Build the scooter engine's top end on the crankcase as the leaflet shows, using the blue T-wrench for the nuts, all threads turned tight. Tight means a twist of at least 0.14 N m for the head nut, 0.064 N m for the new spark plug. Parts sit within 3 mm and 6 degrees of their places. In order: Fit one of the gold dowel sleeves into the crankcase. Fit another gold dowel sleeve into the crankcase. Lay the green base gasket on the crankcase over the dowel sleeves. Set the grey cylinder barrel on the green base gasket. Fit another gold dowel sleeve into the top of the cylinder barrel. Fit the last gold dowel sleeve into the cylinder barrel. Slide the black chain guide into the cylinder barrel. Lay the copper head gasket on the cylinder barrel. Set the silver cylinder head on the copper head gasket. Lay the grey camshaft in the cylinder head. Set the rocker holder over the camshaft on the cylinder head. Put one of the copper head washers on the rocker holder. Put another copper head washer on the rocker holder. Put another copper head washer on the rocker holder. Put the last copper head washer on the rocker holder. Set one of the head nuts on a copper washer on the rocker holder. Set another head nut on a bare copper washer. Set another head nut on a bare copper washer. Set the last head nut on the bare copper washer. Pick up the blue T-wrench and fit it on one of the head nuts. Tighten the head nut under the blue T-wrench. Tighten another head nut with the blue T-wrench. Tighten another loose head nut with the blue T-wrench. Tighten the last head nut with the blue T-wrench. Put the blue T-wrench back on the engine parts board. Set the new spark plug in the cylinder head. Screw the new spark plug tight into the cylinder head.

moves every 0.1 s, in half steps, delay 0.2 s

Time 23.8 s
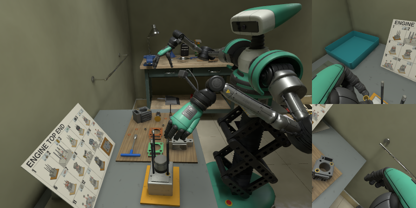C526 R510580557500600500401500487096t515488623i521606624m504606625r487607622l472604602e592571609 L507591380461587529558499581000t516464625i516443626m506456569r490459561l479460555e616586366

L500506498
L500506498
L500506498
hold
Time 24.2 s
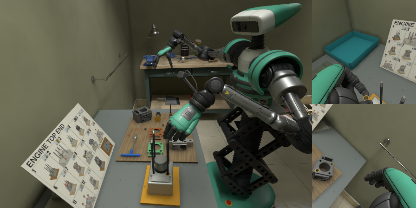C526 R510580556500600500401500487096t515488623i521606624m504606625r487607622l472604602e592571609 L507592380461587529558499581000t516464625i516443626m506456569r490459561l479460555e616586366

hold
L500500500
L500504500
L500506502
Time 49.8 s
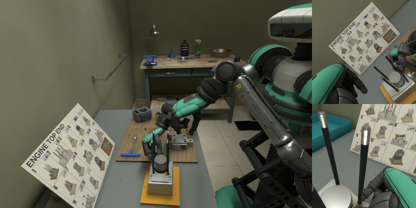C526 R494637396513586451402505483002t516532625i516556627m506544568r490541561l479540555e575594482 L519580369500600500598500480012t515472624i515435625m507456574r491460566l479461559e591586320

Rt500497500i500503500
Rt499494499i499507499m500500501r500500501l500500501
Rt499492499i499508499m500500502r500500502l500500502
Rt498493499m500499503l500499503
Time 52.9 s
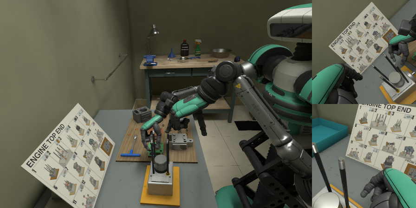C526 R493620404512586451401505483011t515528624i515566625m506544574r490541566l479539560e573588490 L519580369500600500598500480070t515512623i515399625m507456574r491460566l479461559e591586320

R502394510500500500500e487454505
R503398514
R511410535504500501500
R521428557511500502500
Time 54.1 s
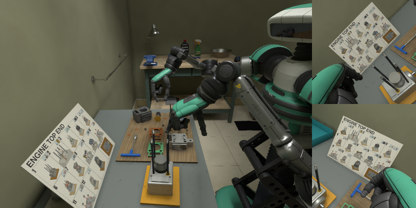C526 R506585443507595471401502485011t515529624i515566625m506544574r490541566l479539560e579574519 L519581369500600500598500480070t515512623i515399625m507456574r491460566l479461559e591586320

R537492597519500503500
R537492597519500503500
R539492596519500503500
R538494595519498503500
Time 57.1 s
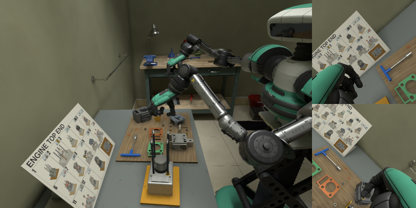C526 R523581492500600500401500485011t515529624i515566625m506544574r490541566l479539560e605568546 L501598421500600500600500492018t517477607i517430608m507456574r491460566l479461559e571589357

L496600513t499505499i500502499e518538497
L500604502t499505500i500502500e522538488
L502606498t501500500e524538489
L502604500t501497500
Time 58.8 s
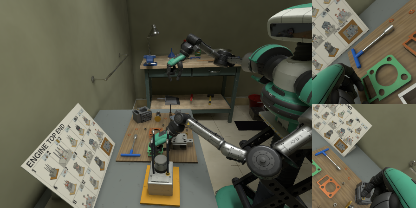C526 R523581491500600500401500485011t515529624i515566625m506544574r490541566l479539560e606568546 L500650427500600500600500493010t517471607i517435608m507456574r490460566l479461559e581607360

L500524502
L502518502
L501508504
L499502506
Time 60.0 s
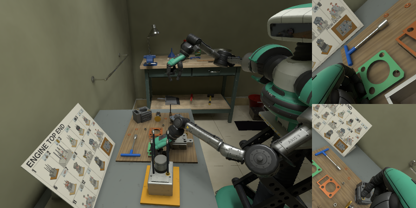C526 R523581491500600500401500485011t515529624i515566625m506544574r490541566l479539560e606568546 L500656428501600500600499494003t517466607i519441608m507456574r490460566l479461559e582608363

Lt500498500i500505500
Lt500497500i501505500
Lt500496499i501504499
hold
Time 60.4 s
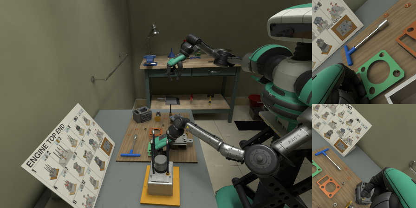C526 R523581491500600500401500485011t515529624i515566625m506544574r490541566l479539560e606568546 L500656428501600500600499494000t517464607i519447609m507456574r490460566l479461559e582608363

Lt501498498i501504497m500500499r500500499l500500499
Lr500500498
L500498500t500497498i500505498m500500498l500500498
L502492500t500495498m500500498r500499498
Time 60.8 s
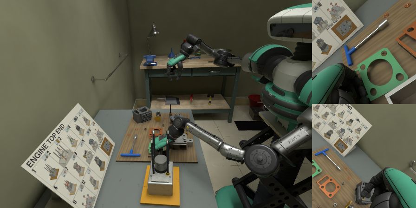C526 R523581491500600500401500485011t515529624i515566625m506544574r490541566l479539560e606568546 L500656428501600500600499494000t518463606i520449607m507456573r490460565l479461559e582608363

L502482500t501494497m500500498
L500472500t501493497i501506497r500499498l501500499e490490492
L498464500t501492496i501506496m500500498
L500462500
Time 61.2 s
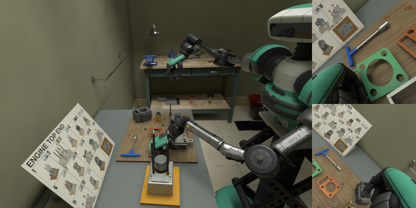C526 R523581492500600500401500485011t515529624i515566625m506544574r490541566l479539560e606568546 L500653428501600500600499494000t517464607i519450608m507456571r490459563l479461557e581607362

L500464500t502490495i502507495r500500499l500499499
L500480500
Lt502489494i502509494m500500499
hold
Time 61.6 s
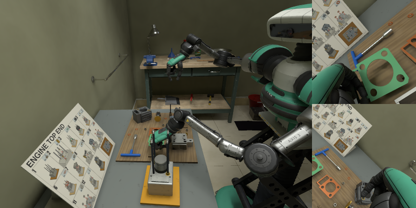C526 R523581492500600500401500485011t515529624i515566625m506544574r490541566l479539560e605568546 L500646428500600500600500494000t517463607i519449608m507456569r490459562l479460556e580606361

Lt502488493r500500499l500500499
L502496502t502487493i502510493m500500499
L502478502
L500454500t502486491i502511492r500500499l500500499
L500426498
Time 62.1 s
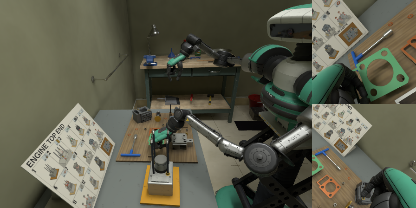C526 R523581491500600500401500485011t515529624i515566625m506544574r490541566l479539560e605568546 L500644429501600500600499494000t517463607i520449608m507456568r490459561l478460555e579605361

L498404500t502485491i502512492m500500499
L500394500t502485490i502513491r500499499e476460501
L500390500e474454503
L500388500t503483489i503514490m500500499l500499499
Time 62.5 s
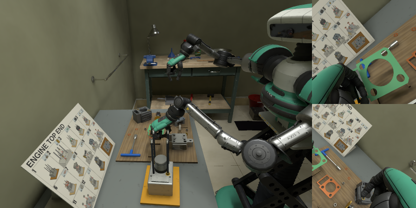C526 R523581491500600500401500485011t515529624i515566625m506544574r490541566l479539560e605568546 L500626428501600500600499494000t517463607i520449608m507456567r490459560l478460554e575599361

L500388500
L499388496
L499394486500500498500t503482488i504515489m500500499r499500499
L504416456502500491500t503481487i504516488l501500499
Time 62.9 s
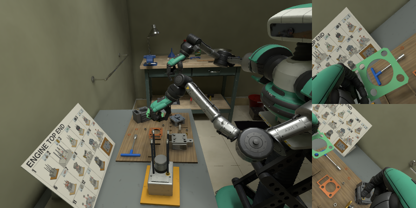C526 R523581492500600500401500485011t515529624i515566625m506544574r490541566l479539560e606568546 L500601428501600500600499494000t517463607i519449608m507456566r490458559l478459553e570589363

L506440424504498487500
L505468399505498485500t503480486m500499499r500499499
L508490391505498483500i504517487e514498434
L509500388505498481500t503479485
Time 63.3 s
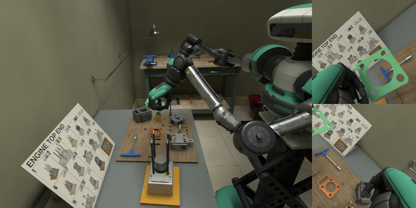C526 R523581492500600500401500485011t515529624i515566625m506544574r490541566l479539560e606568546 L501588414508600503600492494000t517463607i519450608m507456565r490458558l478459553e569584357

L509500388506498480500i504518486m500500499r500500499l500500499
L507500389506498480500t504478484
L507502389505498481500t504477483i505519485e523482437
L508504393505498481500e525476436
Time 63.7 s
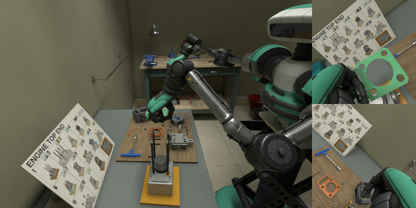C526 R523581492500600500401500485011t515529624i515566625m506544574r490541566l479539560e605568546 L504588390522597508598478495000t517463607i519450608m507455564r490458557l478459552e574584343

L508510403505498483500t504477482i505520484m499500499r500499499e526476442
L505528440e523492459
L502538477501500496500
L502528498
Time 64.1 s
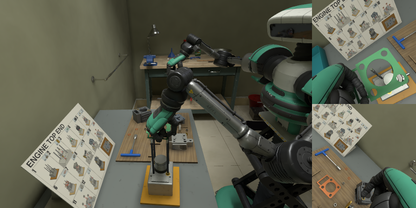C526 R523581491500600500401500485011t515529624i515566625m506544574r490541566l479539560e605568546 L506591370532594511595468495000t517463607i519450608m506455563r490457556l478459551e579580331

hold
hold
hold
L500500512502500498500
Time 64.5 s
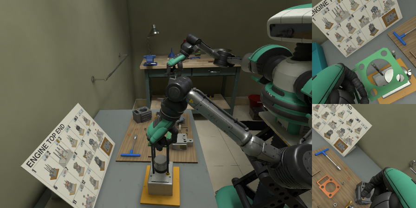C526 R523581492500600500401500485011t515529624i515566625m506544574r490541566l479539560e605568546 L506595370533594511594467495000t517463607i519450608m506455563r490457556l478459551e580582331

L500502522501502494500
L501504528503502493500
L503502526503500493500
L503502514
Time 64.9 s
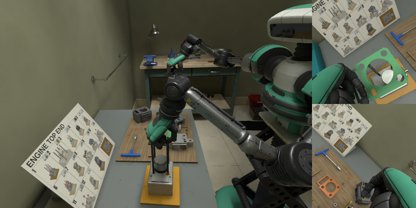C526 R523581491500600500401500485011t515529624i515566625m506544574r490541566l479539560e605568546 L506595374537592512593464494000t517463607i519450608m506455563r490457556l478459551e578582333

hold
hold
hold
L500500500502502500500
L498500500502504498500
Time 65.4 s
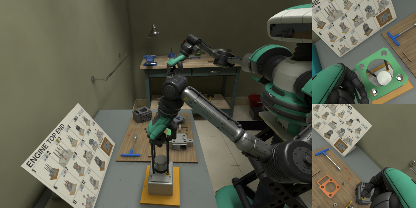C526 R523581491500600500401500485011t515529624i515566625m506544574r490541566l479539560e605568546 L506595376538592513592462494000t517463607i519450608m506455563r490457556l478459551e578582334

hold
hold
L502502500
L502506500
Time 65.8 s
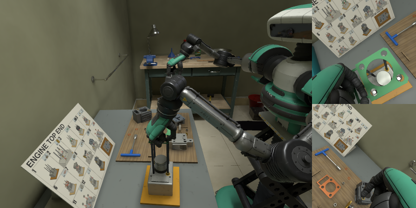C526 R523581491500600500401500485011t515529624i515566625m506544574r490541566l479539560e605568546 L506596376539591512592461492000t517463607i519450608m506455563r490457556l478459551e577581335

L500510500t504476481i505519484l500499499
L500510500
L500510500
L500510500
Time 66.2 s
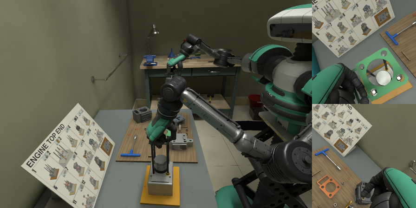C526 R523581491500600500401500485011t515529624i515566625m506544574r490541566l479539560e605568546 L506597376539591512592461492000t517463607i519450608m506455563r490457556l478458551e578582335

L500520500
L500530500
L502538500
L502540500
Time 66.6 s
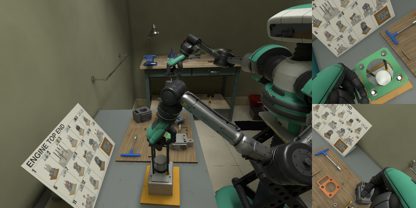C526 R523581492500600500401500485011t515529624i515566625m506544574r490541566l479539560e605568546 L506600376539591512592461492000t517463607i519450608m506455563r490457556l478458551e578584334

L500542500
L500542500
L502544500
L502542500
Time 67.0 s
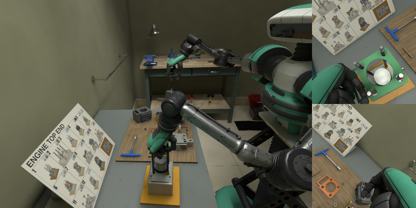C526 R523581491500600500401500485011t515529624i515566625m506544574r490541566l479539560e605568546 L506610376539591512592461492000t517463607i519450608m506455563r490457556l478458551e581588333

L500542500
L500542500
L502540500
L502532500
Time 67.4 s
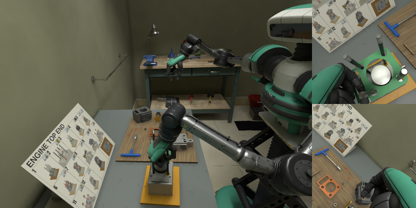C526 R523581491500600500401500485011t515529624i515566625m506544574r490541566l479539560e605568546 L506619376540591512592461492000t517463607i519450608m506455563r490457556l478458551e583592333

L500518500
hold
hold
hold
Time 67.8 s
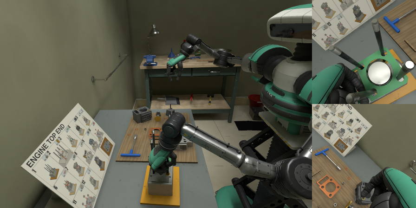C526 R523581491500600500401500485011t515529624i515566625m506544574r490541566l479539560e605568546 L506625376539591512592461492000t517463607i519450608m506455563r490457556l478458551e584594333

hold
L500512500
L500524500
L502530500500498500500
L500530500
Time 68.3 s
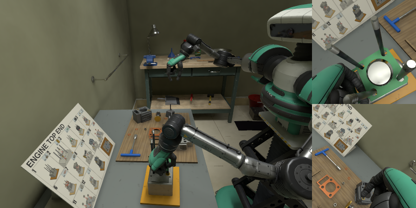C526 R523581491500600500401500485011t515529624i515566625m506544574r490541566l479539560e605568546 L506628376540591512592461492000t517463607i519450608m506455563r490457556l478458551e585595333

L500530498
L500528500
L502522500
L502516500
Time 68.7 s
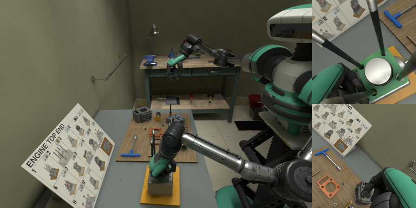C526 R523581491500600500401500485011t515529624i515566625m506544574r490541566l479539560e605568546 L506634376539591513592461493000t517463607i519450608m506455563r490457556l478458551e586597333

L500512500t504476480i504519485
L500510500
L500508500
L500508500
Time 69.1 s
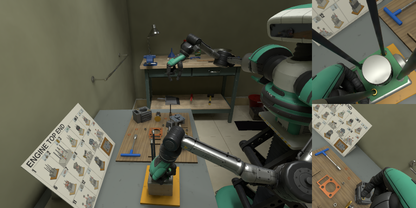C526 R523581491500600500401500485011t515529624i515566625m506544574r490541566l479539560e605568546 L506637376539591513592461493000t517463607i519450608m506455563r490457556l478458551e586598334

L500508500
L502510500
L502512500500500498500
Lt503481485i503515489
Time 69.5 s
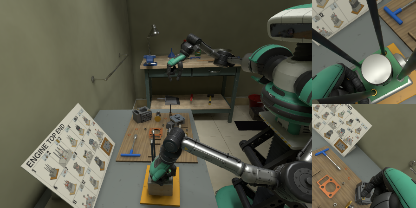C526 R523581492500600500401500485011t515529624i515566625m506544574r490541566l479539560e605568546 L506638376538591513592462493000t517463608i520450608m506455563r490457556l478458551e587598334

Lt501493496i501505497
Lt500501500i500499500
Lt500501500
L502510502t500502500i499497501
Lt500502500i499496501
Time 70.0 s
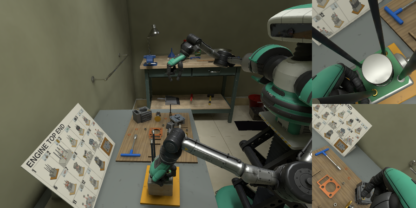C526 R523581491500600500401500485011t515529624i515566625m506544574r490541566l479539560e605568546 L506638376538591513592462493000t517464607i520450608m506455563r490457556l478458551e587598334

Lt500505500i499490501m500500502r500501501l500501501
Lt500510500i498482501r500500503l501503503
Lt500511501i497479501m500501507r500502506l500501504
Lt500503499i497479502m500501504r500501503l501502504
